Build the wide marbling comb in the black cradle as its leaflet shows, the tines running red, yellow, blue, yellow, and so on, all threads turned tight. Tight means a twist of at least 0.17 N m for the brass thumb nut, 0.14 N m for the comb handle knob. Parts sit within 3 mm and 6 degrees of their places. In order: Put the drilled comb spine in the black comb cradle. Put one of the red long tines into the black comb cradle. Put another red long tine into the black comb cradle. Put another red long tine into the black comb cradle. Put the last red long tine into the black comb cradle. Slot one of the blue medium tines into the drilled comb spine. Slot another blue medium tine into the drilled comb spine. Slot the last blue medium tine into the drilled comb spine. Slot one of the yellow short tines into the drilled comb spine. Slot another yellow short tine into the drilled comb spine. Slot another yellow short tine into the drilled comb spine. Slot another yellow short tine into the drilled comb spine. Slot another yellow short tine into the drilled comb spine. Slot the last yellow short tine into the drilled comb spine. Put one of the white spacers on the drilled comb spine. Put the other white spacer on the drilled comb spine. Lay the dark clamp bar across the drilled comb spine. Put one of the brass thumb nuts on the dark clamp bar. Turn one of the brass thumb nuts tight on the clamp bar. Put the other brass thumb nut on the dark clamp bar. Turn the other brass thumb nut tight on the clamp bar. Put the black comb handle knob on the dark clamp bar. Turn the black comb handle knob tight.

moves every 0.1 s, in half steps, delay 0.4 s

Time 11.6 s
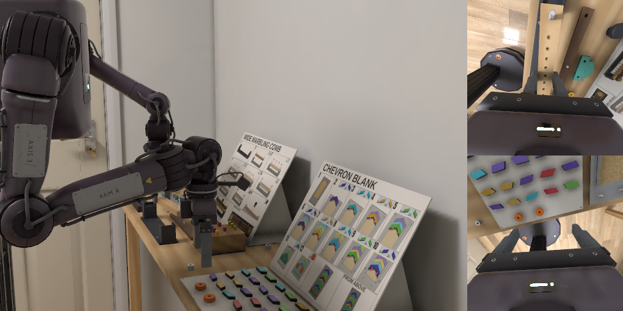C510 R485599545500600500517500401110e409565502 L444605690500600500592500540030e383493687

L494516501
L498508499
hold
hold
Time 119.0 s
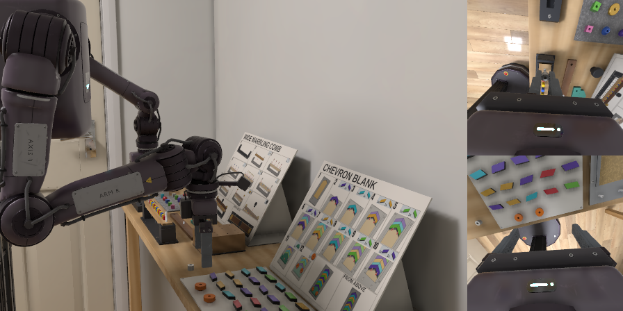C510 R486600545500600500517500401110e409565501 L432606717500600500594500533015e380492686

L500526498
L500526498
L498518499500500500515
L498510499
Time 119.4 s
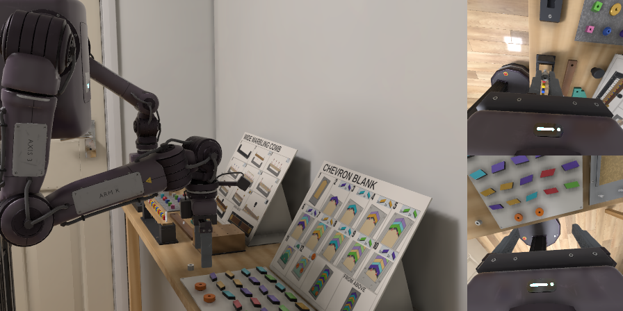C510 R485599545500600500517500401110e409565501 L432608717500600500594500533015e381492687

hold
hold
hold
hold
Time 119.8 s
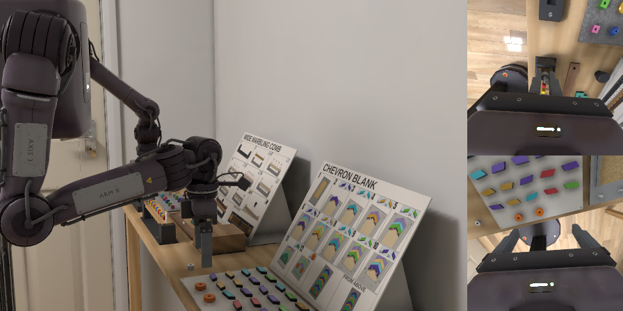C510 R486600545500600500517500401110e409565501 L432612717500600500594501533015e384493688

hold
hold
hold
hold
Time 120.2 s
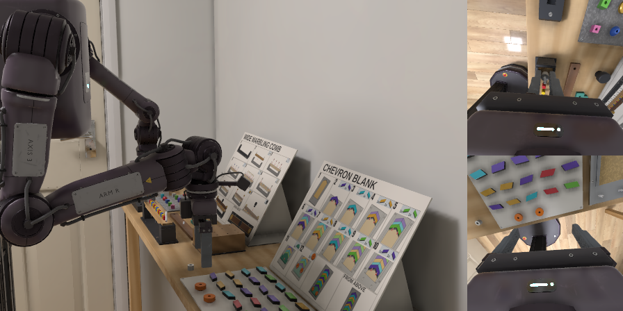C510 R485600545500600500517500401110e409565501 L432612717500600500595500533030e384493688

L499482496
L499462494
L502440485
L509428471
L518454440
L529490412
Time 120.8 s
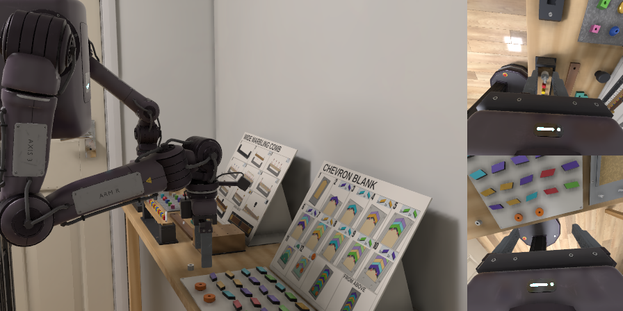C510 R486600545500600500517500401110e409565501 L432609717500600500595500533030e382492687

L536508400
L536510400
L533508401
L534508398
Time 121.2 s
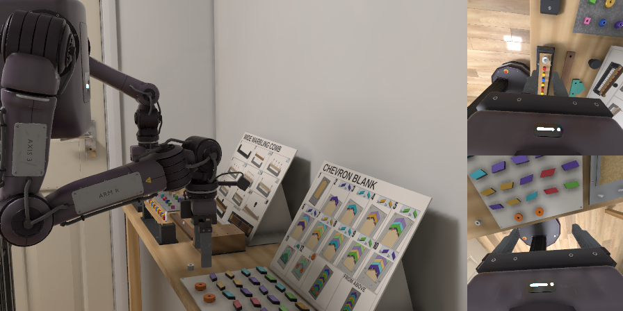C510 R485599545500600500517500401110e409565501 L436599705500600500595500533030e376492685

L534508398
L535508400
L535508400
L535510400
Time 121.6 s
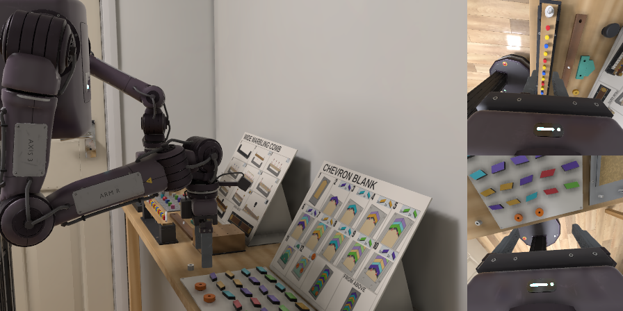C510 R486600545500600500517500401110e409565502 L445601683500600500594500533030e383492687

L537508402e588508504
L536508400e598510496
L537508402e604514486
L533508401e604516478
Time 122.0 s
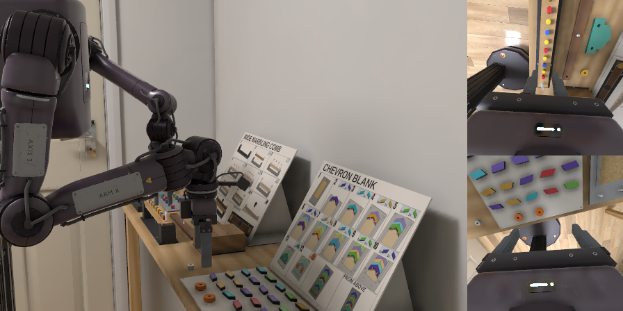C510 R486600545500600500517500401110e409565501 L452603663500600500594500533030e397494689

L535508400
L535508400500500498500
L535508400
L535508402e593524443
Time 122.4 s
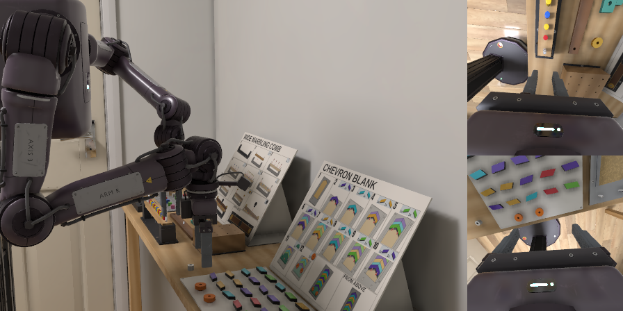C510 R486600545500600500517500401110e409565501 L460606642500600500594500533030e420497686

L535508402e588524434
L531512410e576524433
L522524432
L512536460
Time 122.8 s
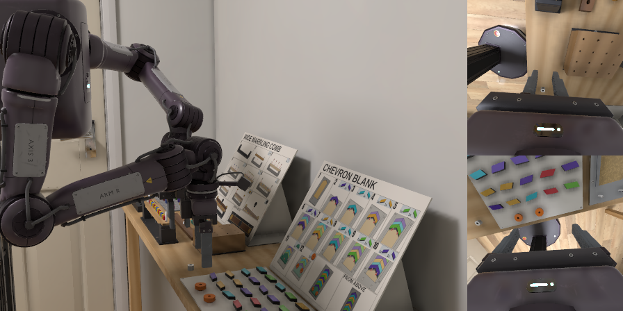C510 R486600545500600500517500401110e409564501 L468608620500600500594500533030e442502675

L504532483
L499520496
L498510500
hold
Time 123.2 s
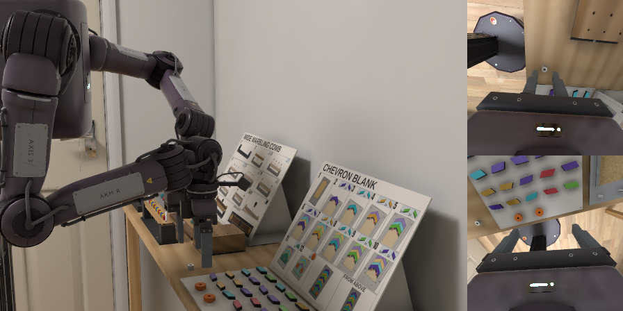C510 R486600545500600500517500401110e409564501 L474613602500600500594500533030e454508663

hold
hold
hold
hold
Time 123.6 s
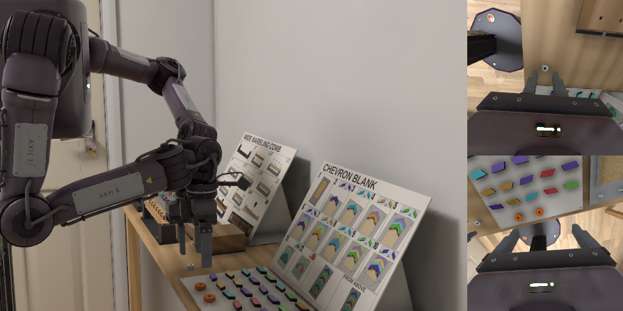C510 R486600545500600500517500401110e409564501 L474617601500600500594500533030e454510662

hold
L498500500
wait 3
L498512499
L498524500
L496534501
L498540500
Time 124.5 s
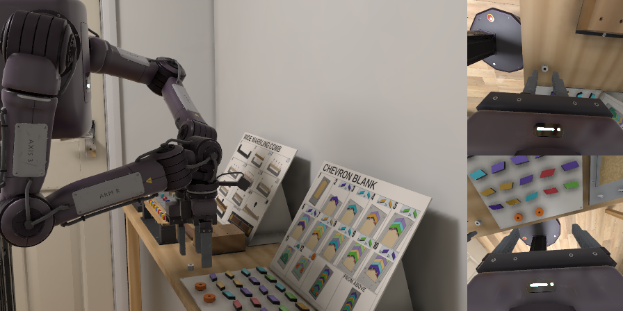C510 R486600545500600500517500401110e409564501 L474617602500600500594500533030e454510662

L498532500
L498518499
hold
L498500499
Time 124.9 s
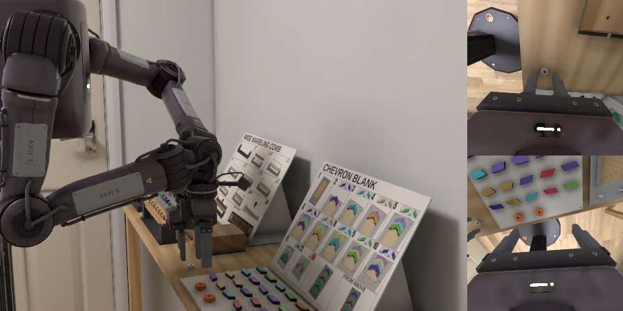C510 R486600545500600500517500401110e409564501 L474625602500600500594500533030e454514661

L498498500500500500471
hold
hold
L500500498
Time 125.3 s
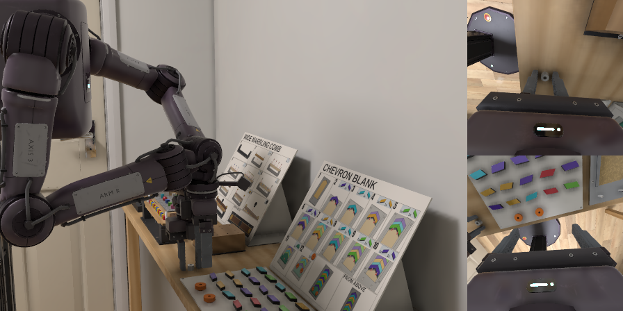C510 R486600545500600500517500401110e409564501 L474627602500600500595500533030e454515660

hold
hold
hold
hold
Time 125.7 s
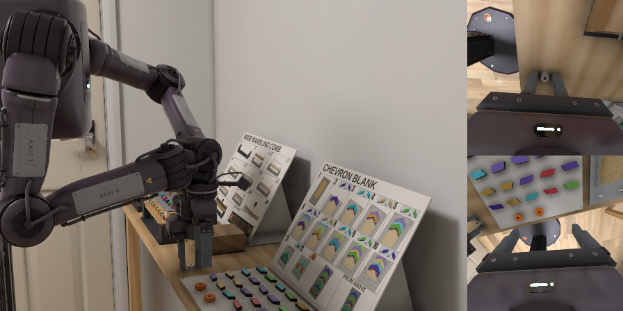C510 R486600545500600500517500401110e409564501 L474627602500600500595500533016e454515660

L498484499e506486500
L498464499
L497440505
L490424517
L479432547
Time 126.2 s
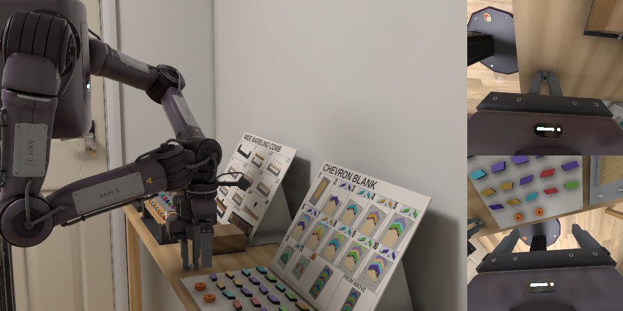C510 R486600545500600500517500401110e409564501 L474625602500600500595500533015e454514660

L470450576
L465462589
L463466590e418462560
L463466588e412464551
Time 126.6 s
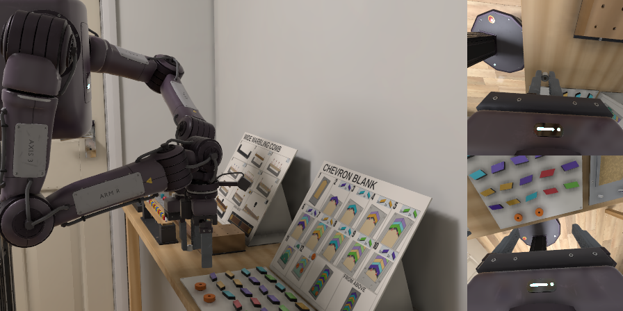C510 R486600545500600500517500401110e409564501 L471610609501600500595500533015e450506668

L464464587e404470543
L464464587e397476534
L462466586e397478524
L463468584
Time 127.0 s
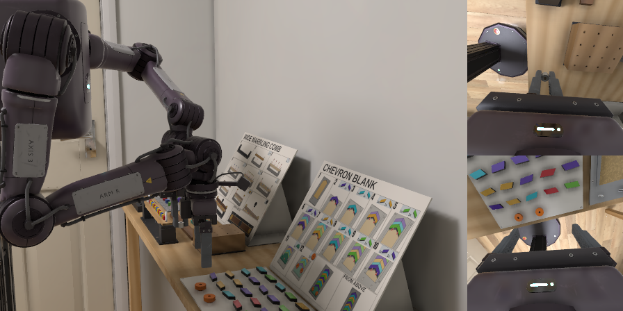C510 R485600545500600500517500401110e409565501 L465604627501600499595500533015e430498682

L468472578
L475486562
L478504545
L489514523
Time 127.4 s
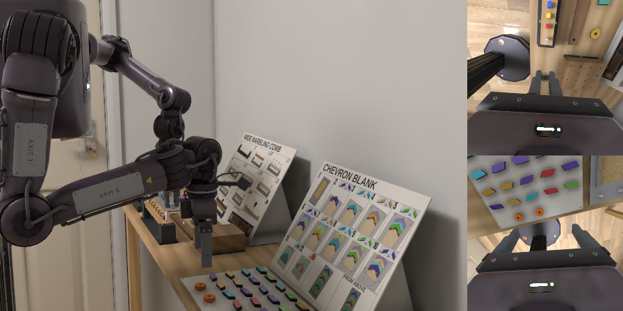C510 R485599545500600500517500401110e409564501 L456595649500600499595500533015e406493689

L498516507
L500510500
hold
hold
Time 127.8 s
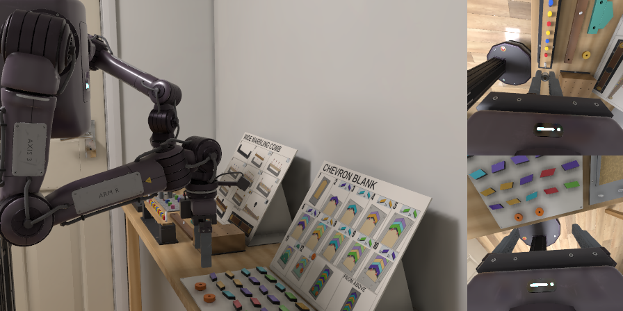C510 R485600545500600500517500401110e409564501 L453597658500600500595500533015e395492689

L497498497
hold
hold
hold
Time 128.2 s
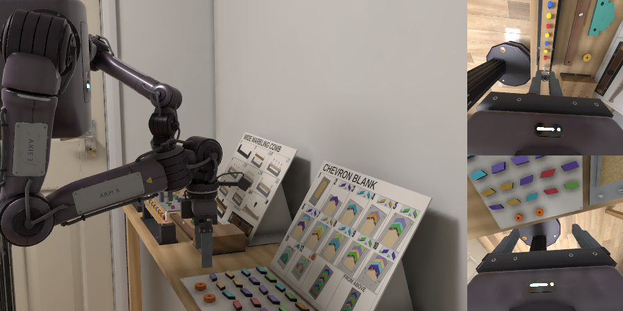C510 R486600545500600500517500401110e409564501 L453598658500600500595500533015e396493689

hold
L498512499
L497524497
L499526496
L500526498
L498522499
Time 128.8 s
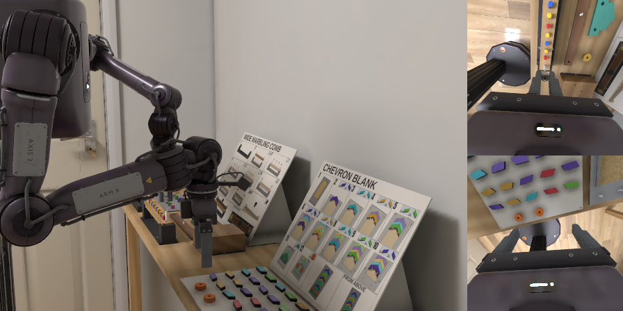C510 R486600545500600500517500401110e409564501 L453599658500600500594500533015e396493689

L498516499
hold
hold
L500498498
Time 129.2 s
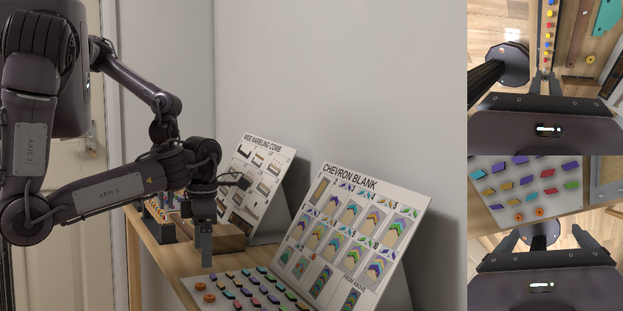C510 R486600545500600500517500401110e409564501 L453604658500600500595500533015e400494689

hold
hold
hold
L499498496
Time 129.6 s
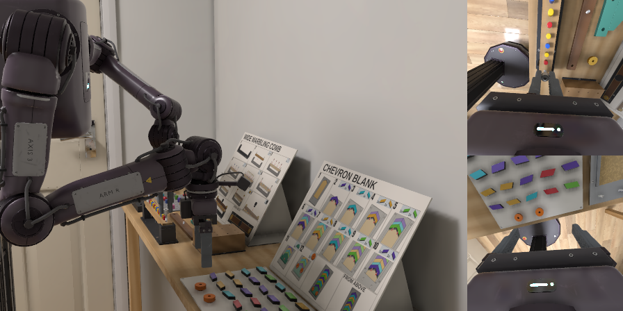C510 R485600545500600500517500401110e409564501 L453606658500600500594500533015e400494689

hold
L499498496
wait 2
L498512499
L498526499
L500528498
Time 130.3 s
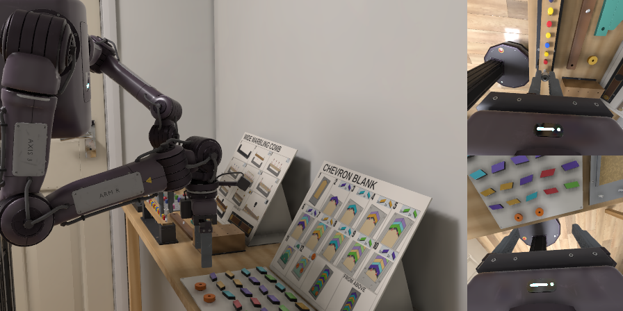C510 R486600545500600500517500401110e409564501 L453606658500600500595500533015e400494689

L498522499502500500514
L498510499
hold
hold
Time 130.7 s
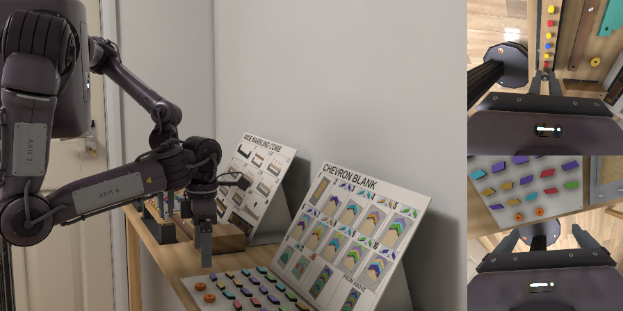C510 R486600545500600500517500401110e409564501 L453611658500600500594500533015e403495689

hold
hold
hold
hold
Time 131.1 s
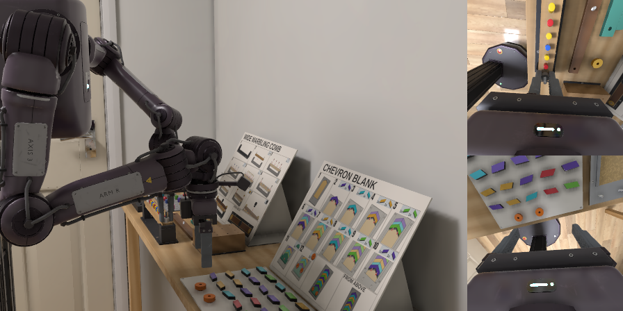C510 R485600545500600500517500401110e409564501 L453612658500600500595500533029e404496689

L500482498
L500464498500500500512
L498442509
L500432525
L502462555
L505502583
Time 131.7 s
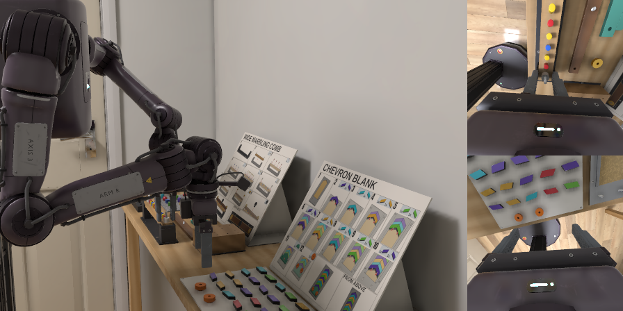C510 R486600545500600500517500401110e409564501 L453609658500600500594500533029e402495689

L507520599
L509522601
L506522597500500500500
L506520596
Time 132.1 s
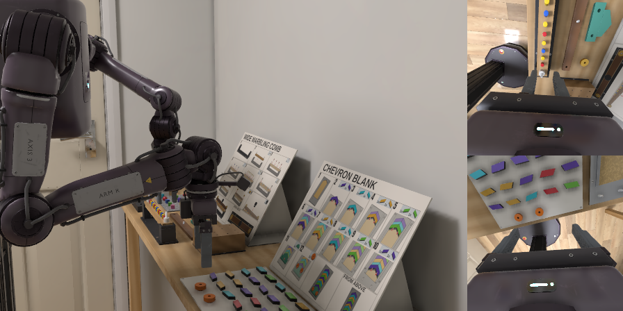C510 R485599545500600500517500401110e409564501 L454600667500600500594500533041e394493689

L505520594
L506522587
L503532561e540506502
L503540534e541508498
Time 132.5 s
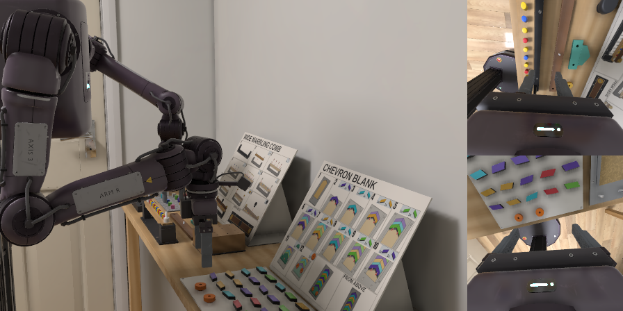C510 R486600545500600500517500401110e409564501 L456606690500600499595500533041e396493689

L502530516e531508498
L496520501
L497508497
hold
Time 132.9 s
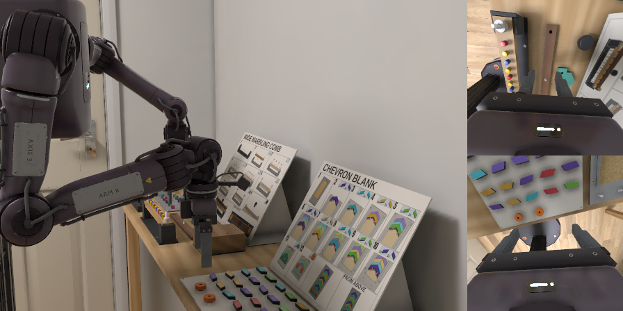C510 R485600545500600500517500401110e409565501 L457613706500600499595500533041e404495689

hold
L500498498
hold
hold
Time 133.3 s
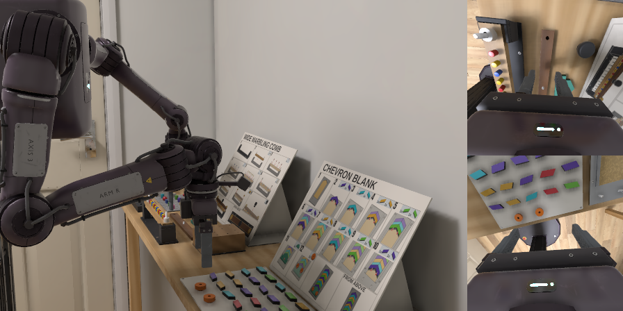C510 R485599545500600500517500401110e409565501 L457617708500600500595500533041e406496689

hold
L498510499
L498524500
L500534500
L500538500
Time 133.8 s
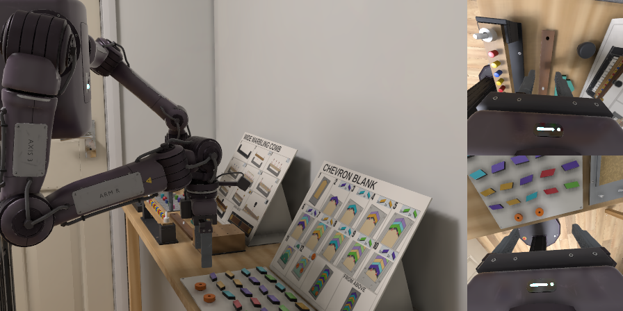C510 R486600545500600500517500401110e409565501 L457617708500600500595500533041e406496689

L500530498
L498516499
L498504499
L497500497
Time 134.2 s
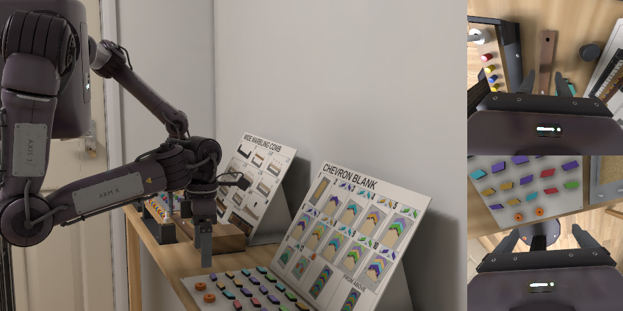C510 R485600545500600500517500401110e409565501 L457623708500600500594500533041e411499688

hold
L500498498500500500460
hold
hold
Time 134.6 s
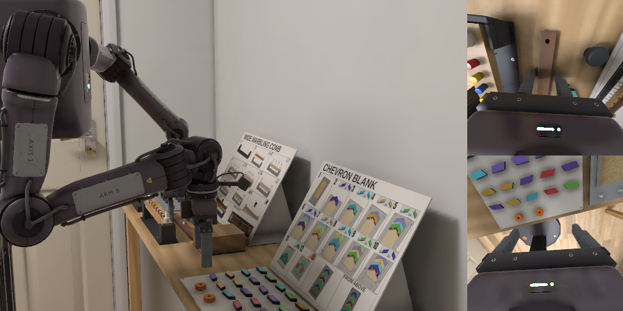C510 R485599545500600500517500401110e409565501 L457627708500600500594500533041e412500688

hold
hold
hold
hold
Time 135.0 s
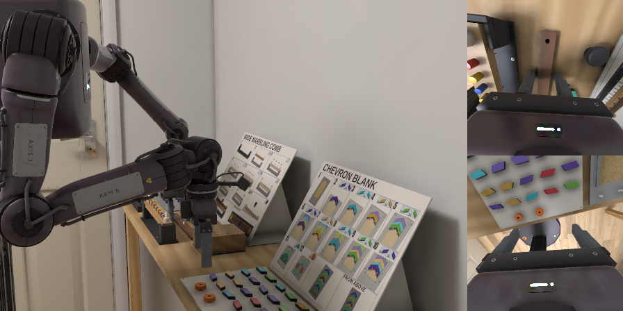C510 R486600545500600500517500401110e409565501 L458627708500600500594500533041e412500688

hold
hold
hold
L498482499
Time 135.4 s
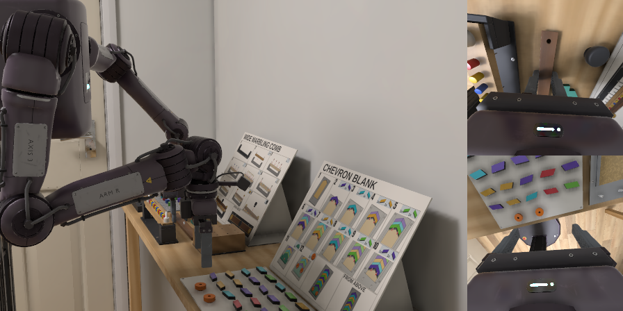C510 R486600545500600500517500401110e409565501 L457627708500600500594500533025e412500688

L497462497
L499436496
L497414495
L476410487
L454420481
L434436476
